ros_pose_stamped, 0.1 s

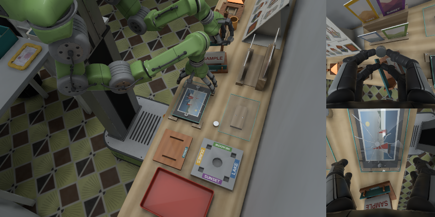R 390 53 75, 0 0 -100, -100 0 0, 126, tips 19 -81 142, 18 81 142, -18 82 142, -18 -81 143. L 456 246 191, 50 28 -82, -10 -92 -38, 19, tips 19 18 147, 18 -17 146, -18 -7 143, -18 7 143. Base. Camera 596 -561 986, -28 42 -86, 92 39 -11
right_pose: {position: {x: 0.3901, y: 0.0527, z: 0.0755}, orientation: {x: -0.706, y: 0.708, z: -0.001, w: 0.002}}
right_gripper: {position: 0.1261}
right_thumb: {thumb_x: 0.0187, thumb_y: -0.0813, thumb_z: 0.1419}
right_index: {index_x: 0.0184, index_y: 0.0808, index_z: 0.1424}
right_middle: {middle_x: -0.0184, middle_y: 0.0818, middle_z: 0.1422}
right_ring: {ring_x: -0.0184, ring_y: -0.0814, ring_z: 0.1425}
left_pose: {position: {x: 0.4564, y: 0.2457, z: 0.1908}, orientation: {x: -0.950, y: 0.095, z: -0.244, w: 0.173}}
left_gripper: {position: 0.0191}
left_thumb: {thumb_x: 0.0185, thumb_y: 0.0178, thumb_z: 0.1466}
left_index: {index_x: 0.0184, index_y: -0.0174, index_z: 0.1462}
left_middle: {middle_x: -0.0184, middle_y: -0.0069, middle_z: 0.1433}
left_ring: {ring_x: -0.0184, ring_y: 0.0070, ring_z: 0.1434}
base: {forward: 0.0000, left: 0.0000, turn_left: 0.000}

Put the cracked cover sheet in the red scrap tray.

right_pose: {position: {x: 0.3902, y: 0.0528, z: 0.0752}, orientation: {x: -0.706, y: 0.708, z: -0.001, w: 0.002}}
right_thumb: {thumb_x: 0.0187, thumb_y: -0.0812, thumb_z: 0.1420}
right_index: {index_x: 0.0184, index_y: 0.0812, index_z: 0.1422}
right_middle: {middle_x: -0.0184, middle_y: 0.0814, middle_z: 0.1416}
right_ring: {ring_x: -0.0184, ring_y: -0.0810, ring_z: 0.1419}
left_pose: {position: {x: 0.4564, y: 0.2458, z: 0.1909}, orientation: {x: -0.950, y: 0.095, z: -0.244, w: 0.173}}
left_gripper: {position: 0.0045}
left_thumb: {thumb_x: 0.0185, thumb_y: 0.0123, thumb_z: 0.1446}
left_index: {index_x: 0.0204, index_y: -0.0094, index_z: 0.1437}
left_middle: {middle_x: -0.0184, middle_y: -0.0094, middle_z: 0.1442}
left_ring: {ring_x: -0.0184, ring_y: 0.0094, ring_z: 0.1444}
